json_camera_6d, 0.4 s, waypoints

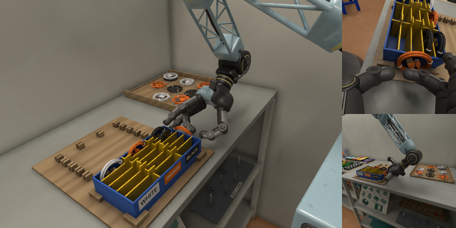R 78 63 755, -48 85 -20, -83 -37 42, 13, tips 0 -20 158, 30 94 177, 0 17 160, -30 94 177. Base. Camera 1339, -5 -87 -49
{"arm": {"position": [0.078, 0.063, 0.755], "rotation": [-0.286, -0.370, -0.884, -0.830, -0.366, 0.421], "gripper": 0.013, "thumb": [0.000, -0.020, 0.158], "index": [0.030, 0.094, 0.177], "middle": [0.000, 0.017, 0.160], "ring": [-0.030, 0.094, 0.177]}, "base": [0.000, 0.000, 0.000]}

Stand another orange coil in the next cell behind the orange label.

{"arm": {"position": [0.073, 0.045, 0.751], "rotation": [-0.072, -0.192, -0.979, -0.931, -0.339, 0.135], "gripper": 0.013, "thumb": [0.000, -0.020, 0.158], "index": [0.030, 0.119, 0.161], "middle": [0.000, 0.017, 0.161], "ring": [-0.030, 0.117, 0.163]}, "base": [0.000, 0.000, 0.000]}
